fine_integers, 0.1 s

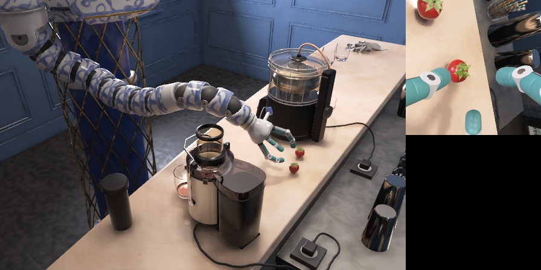R 563 689 96, 23 73 -64, 92 5 38, 52, tips 0 -34 146, 29 17 147, -29 17 147. Camera 1512 320 802, -84 8 -54, 11 99 -2
56333,68908,9561,-16204,-20254,-11290,5170,0,-3370,14637,2938,1698,14688,-2938,1695,14687

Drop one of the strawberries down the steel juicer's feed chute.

56516,69773,8014,-16204,-20253,-11292,5223,0,-3432,14719,2960,1715,14694,-2962,1714,14693
